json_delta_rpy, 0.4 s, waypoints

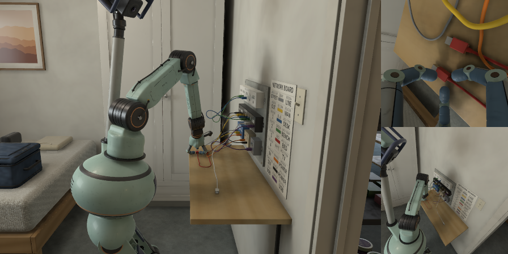R 402 399 813, 21 52 -83, -29 -78 -56, 28, tips 0 -22 133, 19 11 133, -19 11 133. Base. Camera -119 -1138 1344, 29 93 -23, 96 -30 1

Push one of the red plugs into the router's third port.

{"arm": {"position": {"x": 1.0, "y": 1.1, "z": -6.2}, "rotation": {"roll": 0.1, "pitch": -0.2, "yaw": 0.0}, "thumb": {"thumb_x": 0.0, "thumb_y": 0.2, "thumb_z": 0.3}, "index": {"index_x": 0.4, "index_y": 0.5, "index_z": 0.0}, "middle": {"middle_x": -0.6, "middle_y": 0.1, "middle_z": -0.1}}, "base": {"forward": 0.1, "left": -0.1, "turn_left": 0.0}}
